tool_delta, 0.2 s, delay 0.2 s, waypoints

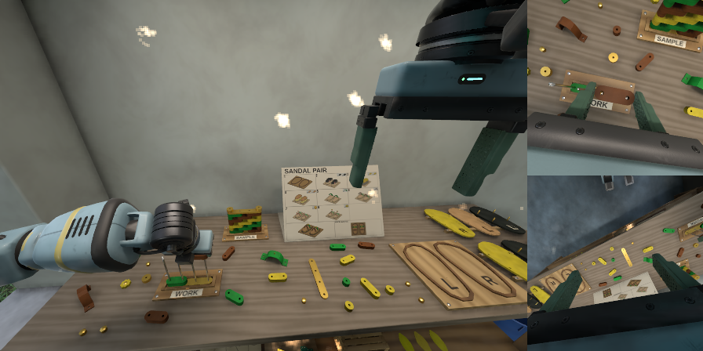R 178 97 191, 0 100 0, -99 0 16, 110. L -189 411 357, -9 88 47, 100 7 7, 58. Base. Camera 548, 0 43 90, 100 0 0

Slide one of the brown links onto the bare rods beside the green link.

R500501500500500500500 L494499508496504498490 B500500500
